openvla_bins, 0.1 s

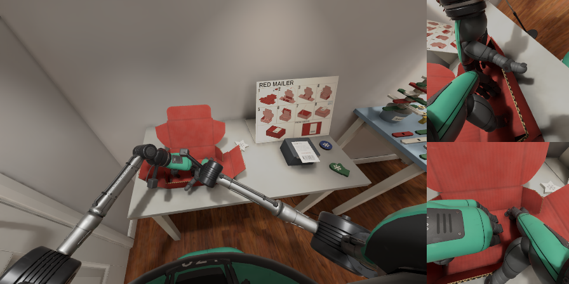R -75 141 649, -50 58 64, 40 -51 76, 96, tips 15 -37 106, 21 130 107, 4 130 108, -11 132 103, -31 123 86. L -120 141 662, -2 57 82, -98 15 -12, 46, tips 15 -17 124, 21 -78 125, 4 -78 126, -13 -78 122, -28 -80 109. Base. Head -8 46. Camera 607, 1 -66 -75

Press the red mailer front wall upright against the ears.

128 129 129 128 128 128 255 128 128 128 128 128 128 128 128 128 128 128 128 128 128 128 128 123 122 128 128 128 187 128 134 128 128 122 127 128 123 129 128 123 128 128 124 128 128 128 128 128 128
